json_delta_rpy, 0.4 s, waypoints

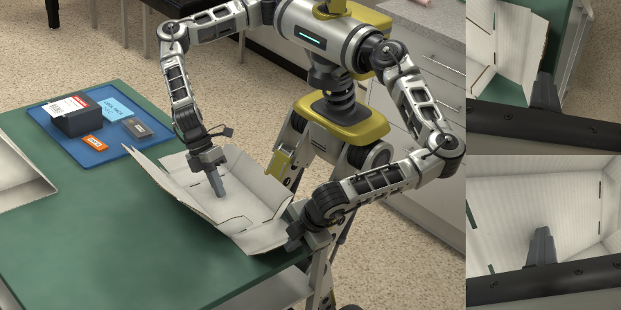R 426 41 16, -11 53 -84, 2 85 53, 0. L 453 331 52, 1 -44 -90, 9 90 -43, 0. Base. Camera 1344 1138 1093, -55 -63 -56, -77 63 4

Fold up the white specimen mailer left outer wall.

{"right": {"position": {"x": -4.0, "y": 5.8, "z": -13.9}, "rotation": {"roll": -0.1, "pitch": 0.5, "yaw": 0.5}}, "left": {"position": {"x": 0.0, "y": -11.5, "z": 7.1}, "rotation": {"roll": -12.3, "pitch": 1.5, "yaw": -0.4}}, "base": {"forward": 0.1, "left": 0.0, "turn_left": 0.0}}
